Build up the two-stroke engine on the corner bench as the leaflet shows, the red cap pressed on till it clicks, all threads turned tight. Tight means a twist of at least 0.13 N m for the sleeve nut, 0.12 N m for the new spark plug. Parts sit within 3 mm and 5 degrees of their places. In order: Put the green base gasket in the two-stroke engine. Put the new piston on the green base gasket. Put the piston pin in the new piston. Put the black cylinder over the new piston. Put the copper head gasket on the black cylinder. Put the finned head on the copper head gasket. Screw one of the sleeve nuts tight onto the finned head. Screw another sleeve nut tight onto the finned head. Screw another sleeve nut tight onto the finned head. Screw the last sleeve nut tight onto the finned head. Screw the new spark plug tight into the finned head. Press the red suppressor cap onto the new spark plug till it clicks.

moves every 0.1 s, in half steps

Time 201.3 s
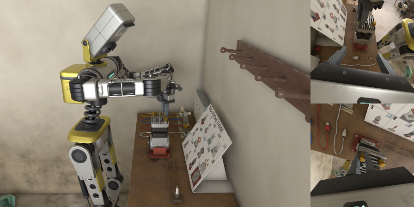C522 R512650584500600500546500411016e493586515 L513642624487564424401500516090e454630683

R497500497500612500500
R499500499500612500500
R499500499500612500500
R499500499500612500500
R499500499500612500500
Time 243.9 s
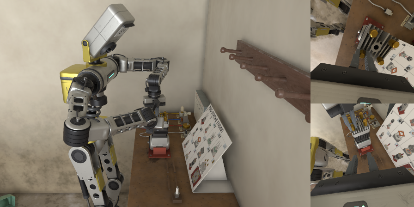C522 R497642527513564576599500484028e433600442 L497650568500600500598500522016e509594639

L501500501500500500509
hold
hold
L500500500500480500500
L500500500500434500500
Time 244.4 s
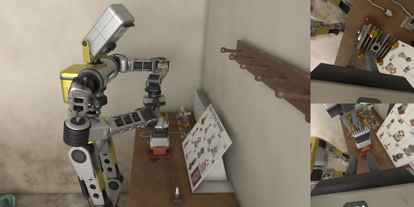C522 R497642527513564576599500484028e433600442 L497650568500600500596500527025e509594639

L500500500500398500500
L500500500500384500500
L500500500500382500500
L500500500500382500500e500500500
L500500500500382500500
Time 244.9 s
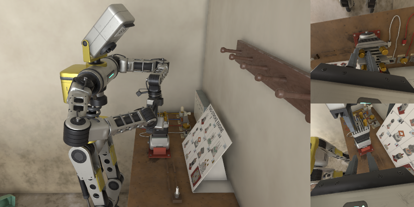C522 R497642527513564576599500484028e433600442 L497650568500600500524500597025e509595640

L499500499500382500500
L499500499500382500500
L500500500500382500500
L500500500500382500500
L500500500500382500500
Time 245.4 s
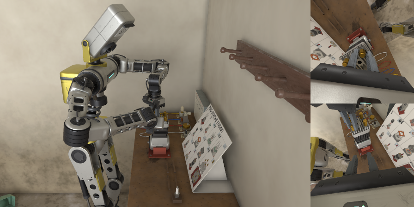C522 R497642527513564576599500484028e433600442 L497650568500600500423500564025e508598640

L500500500500382500500
L500500500500382500500
L500500500500382500500
L500500500500382500500
L500500500500382500500
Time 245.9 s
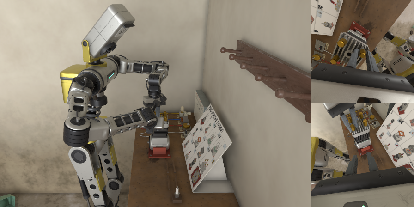C522 R497642527513564576599500484028e433600442 L497650568500600500409500458025e508600640

L500500500500382500500
L500502500501394499500
L500500500501426499500
L500500500500456500500
L500500500
